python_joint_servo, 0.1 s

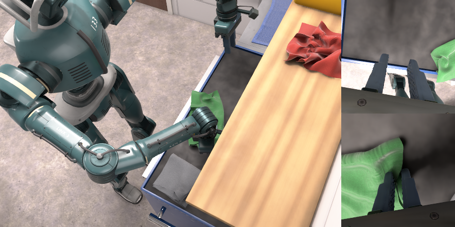R joints 82 11 -95 71 87 -76 35, 518 2 402, 1 10 -100, 43 -90 -8, 12. L joints 53 69 -43 112 83 -93 37, 438 330 517, 18 -14 -97, 0 -99 14, 30. Torso joints 499. Base. Camera 736 -403 1417, -34 39 -86, 86 49 -12
right.servo_j([1.432, 0.187, -1.665, 1.238, 1.517, -1.322, 0.618])
right.gripper.move(0.012)
left.servo_j([0.930, 1.206, -0.746, 1.949, 1.451, -1.624, 0.650])
left.gripper.move(0.030)
torso.move(0.499)
base.move(0.000, 0.000, 0.000)

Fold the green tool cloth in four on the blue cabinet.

right.servo_j([1.424, 0.181, -1.669, 1.232, 1.513, -1.316, 0.619])
right.gripper.move(0.006)
left.servo_j([0.931, 1.204, -0.746, 1.946, 1.451, -1.625, 0.649])
